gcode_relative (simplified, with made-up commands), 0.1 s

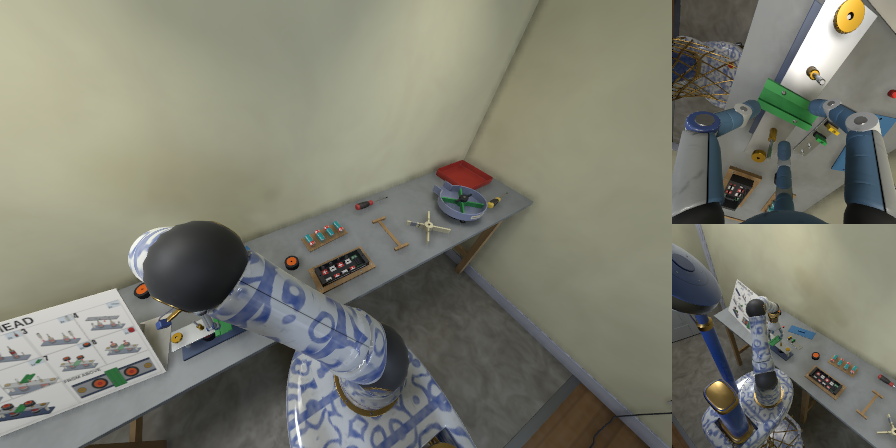R 402 306 135, -5 1 -100, 100 -3 -5, 63, tips 0 -39 147, 35 20 147, -34 20 147. Base. Camera 9 113 803, 59 -32 -74, -48 -88 0

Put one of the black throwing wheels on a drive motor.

G91 G1 X1.7 Y-4.5 Z10.2 A0.1 B-0.1 C1.2 S66.2
M100 (thumb) 0.0 -3.4 0.0
M100 (index) 3.4 1.1 0.0
M100 (middle) -2.7 1.7 0.0
